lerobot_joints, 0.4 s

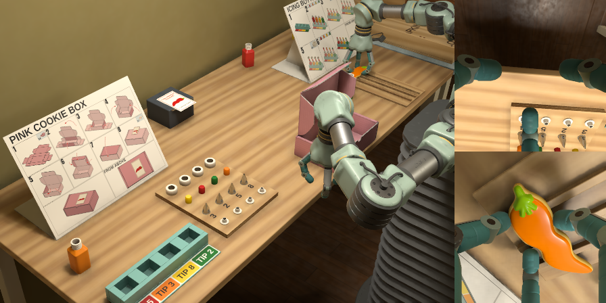R joints 93 35 -113 43 -100 93 40, 633 -405 27, 0 0 -100, -47 88 0, 43, tips 0 -29 146, 28 16 147, -24 14 146. L joints 92 91 -77 135 -123 126 127, 279 410 140, 0 0 -100, -59 81 0, 59, tips 0 38 139, 32 -19 139, -32 -19 139. Torso joints 307. Base. Camera -294 1496 1123, 52 -62 -59, -77 -64 1
{"right_j1.pos": 92.9, "right_j2.pos": 35.1, "right_j3.pos": -112.7, "right_j4.pos": 43.2, "right_j5.pos": -100.3, "right_j6.pos": 92.6, "right_j7.pos": 39.9, "right_grip.pos": 31, "right_thumb_x.pos": 0.0, "right_thumb_y.pos": -29.1, "right_thumb_z.pos": 146.1, "right_index_x.pos": 27.9, "right_index_y.pos": 16.3, "right_index_z.pos": 146.5, "right_middle_x.pos": -23.7, "right_middle_y.pos": 14.4, "right_middle_z.pos": 145.7, "left_j1.pos": 92.2, "left_j2.pos": 90.9, "left_j3.pos": -76.6, "left_j4.pos": 135.2, "left_j5.pos": -123.2, "left_j6.pos": 125.8, "left_j7.pos": 126.9, "left_grip.pos": 42, "left_thumb_x.pos": 0.0, "left_thumb_y.pos": 38.0, "left_thumb_z.pos": 139.3, "left_index_x.pos": 32.1, "left_index_y.pos": -18.9, "left_index_z.pos": 139.1, "left_middle_x.pos": -32.3, "left_middle_y.pos": -18.9, "left_middle_z.pos": 139.2, "t1.pos": 307.0, "forward.pos": 0.0, "left.pos": 0.0, "turn_left.pos": 0.0}

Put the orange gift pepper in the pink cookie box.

{"right_j1.pos": 95.2, "right_j2.pos": 35.6, "right_j3.pos": -113.4, "right_j4.pos": 44.4, "right_j5.pos": -100.7, "right_j6.pos": 94.6, "right_j7.pos": 39.6, "right_grip.pos": 20, "right_thumb_x.pos": 0.0, "right_thumb_y.pos": -23.2, "right_thumb_z.pos": 143.7, "right_index_x.pos": 18.0, "right_index_y.pos": 8.1, "right_index_z.pos": 142.7, "right_middle_x.pos": -18.4, "right_middle_y.pos": 13.3, "right_middle_z.pos": 144.5, "left_j1.pos": 92.2, "left_j2.pos": 90.9, "left_j3.pos": -76.6, "left_j4.pos": 135.3, "left_j5.pos": -123.2, "left_j6.pos": 125.8, "left_j7.pos": 126.8, "left_grip.pos": 42, "left_thumb_x.pos": 0.0, "left_thumb_y.pos": 37.4, "left_thumb_z.pos": 138.8, "left_index_x.pos": 32.1, "left_index_y.pos": -18.5, "left_index_z.pos": 139.0, "left_middle_x.pos": -32.7, "left_middle_y.pos": -18.5, "left_middle_z.pos": 138.7, "t1.pos": 307.0, "forward.pos": 0.0, "left.pos": 0.1, "turn_left.pos": 0.0}
